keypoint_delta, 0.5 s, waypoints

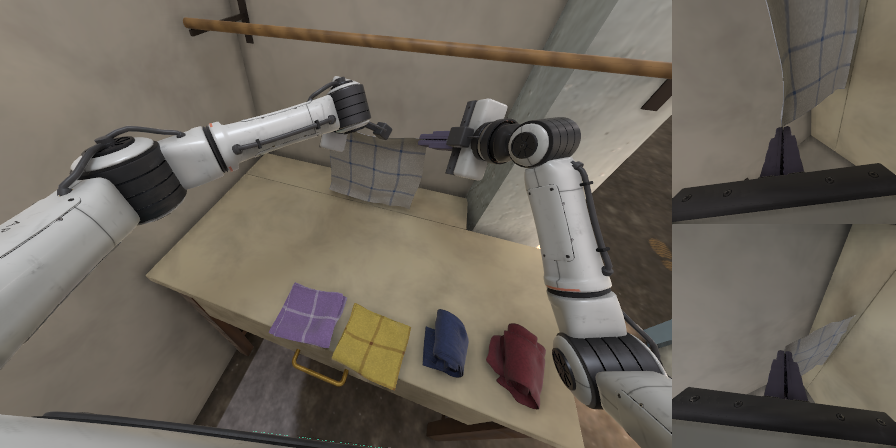R 207 310 528, -30 47 83, -20 82 -54, 2. L -16 309 611, -13 52 85, -21 82 -53, 2. Base. Head 6 49. Camera 1357, 0 75 66, 100 0 0

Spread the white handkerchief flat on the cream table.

R499504497499504497501496502 L498504497501496503499503498 B500500500
